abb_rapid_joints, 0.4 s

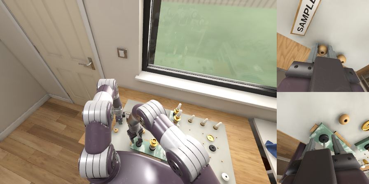R joints -54 59 16 84 0 30 0, 297 135 84, -8 -11 -99, 81 -59 0, 58. L joints 20 54 35 80 1 12 -88, 410 317 30, -1 -1 -100, -92 -39 1, 34. Torso joints 807. Base. Camera 18 28 902, 64 21 -74, 32 -95 0
T_ROB_R: MoveAbsJ [-53.9,58.5,15.6,84.0,0.0,30.0,0.2], vmax, fine, tool0;
T_ROB_R: g_MoveTo 57.6;
T_ROB_L: MoveAbsJ [20.1,53.6,35.2,80.1,0.8,11.6,-87.7], vmax, fine, tool0;
T_ROB_L: g_MoveTo 34.0;
Set_torso [807.4];
Set_base [0.0,0.0,0.0];

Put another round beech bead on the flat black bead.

T_ROB_R: MoveAbsJ [-52.7,42.1,17.5,96.7,0.1,23.8,1.6], vmax, fine, tool0;
T_ROB_L: MoveAbsJ [16.4,41.9,37.1,90.4,0.2,10.9,-74.8], vmax, fine, tool0;
T_ROB_L: g_MoveTo 0.5;
